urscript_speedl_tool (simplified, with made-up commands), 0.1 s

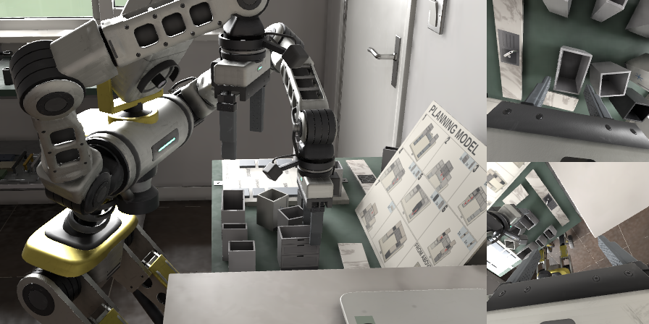R 0 318 837, 0 100 0, -34 0 -94, 110. L 130 571 1001, -1 100 0, -8 0 100, 64. Base. Camera 648, 0 40 92, 100 0 0

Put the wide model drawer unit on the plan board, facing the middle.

right: speedl(in_tool([0.000, 0.000, 0.000, 0.00, 0.00, 0.00]), a=5)
right: rq_move(0)
left: speedl(in_tool([0.000, -0.001, 0.040, 0.00, 0.00, 0.00]), a=5)
left: rq_move(106)
set_base([0.000, 0.000, 0.00])
